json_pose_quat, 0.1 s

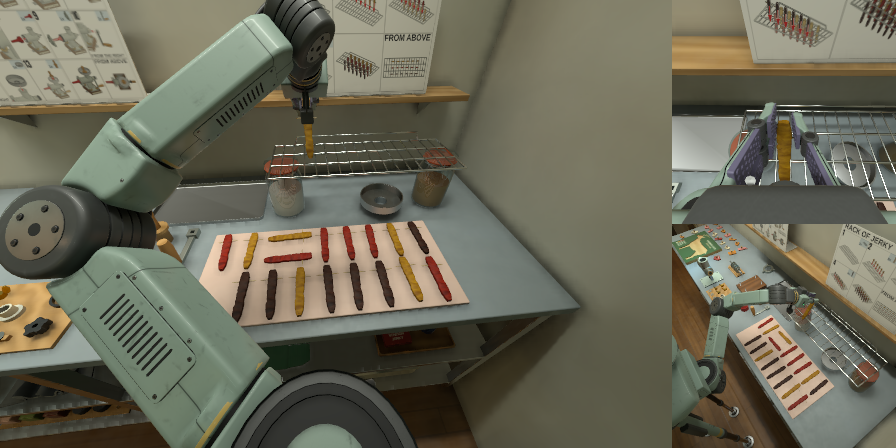R 828 -2 321, 81 1 -59, 1 -100 -1, 19. Base. Head -6 43. Camera 238 -9 476, 73 -8 -68, -11 -99 0
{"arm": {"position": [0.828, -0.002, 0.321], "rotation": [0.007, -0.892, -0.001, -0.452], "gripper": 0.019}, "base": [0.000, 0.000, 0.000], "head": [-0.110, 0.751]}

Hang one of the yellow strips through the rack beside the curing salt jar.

{"arm": {"position": [0.870, -0.002, 0.323], "rotation": [0.006, -0.849, -0.002, -0.528], "gripper": 0.011}}
